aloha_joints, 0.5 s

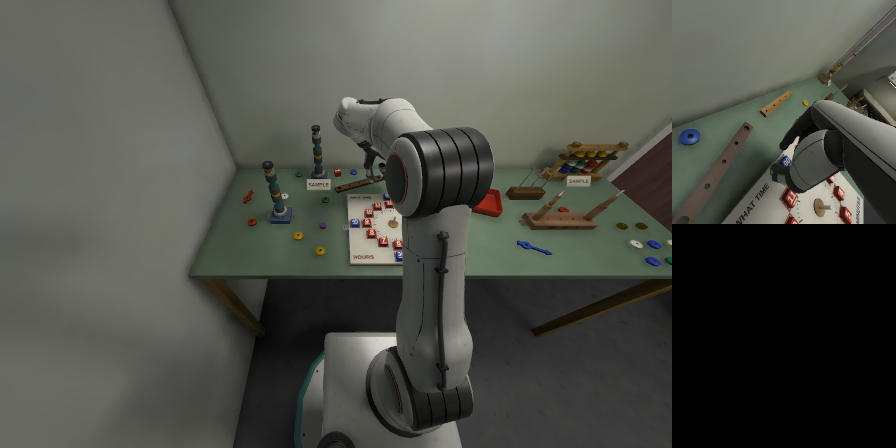R joints -11 25 86 -64 81 72, 697 -7 871, -1 -1 -100, 35 -94 1, 16, tips 22 40 176, 22 94 178, 9 62 104, -14 57 93, -30 56 84. Torso joints 347. Base. Head 0 50. Camera 19 157 1410, 64 0 -77, 0 -100 0
[-0.195, 0.438, 1.499, -1.110, 1.413, 1.263, 0.12, 0.022, 0.040, 0.176, 0.022, 0.094, 0.178, 0.009, 0.062, 0.104, -0.014, 0.057, 0.093, -0.030, 0.056, 0.084, 0.347, 0.000, 0.000, 0.000, -0.001, 0.873]

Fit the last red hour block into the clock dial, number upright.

[-0.213, 0.409, 1.522, -1.023, 1.143, 1.082, 0.14, 0.021, 0.038, 0.177, 0.021, 0.095, 0.178, 0.009, 0.062, 0.106, -0.014, 0.057, 0.094, -0.030, 0.056, 0.084, 0.347, 0.000, 0.000, 0.000, 0.002, 0.874]
